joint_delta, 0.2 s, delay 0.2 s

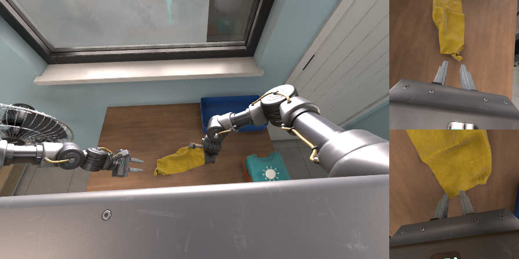R joints 61 8 -123 83 -46 -24 73, 383 -84 38, 1 5 -100, 100 1 1, 27. L joints 58 55 -123 105 -9 -4 31, 336 247 110, 7 -58 -81, -100 0 -8, 29. Torso joints 938. Base. Camera 115 -3 855, 48 -3 -88, -6 -100 0

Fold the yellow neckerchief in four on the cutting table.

R476478498443498507482500 B500500500
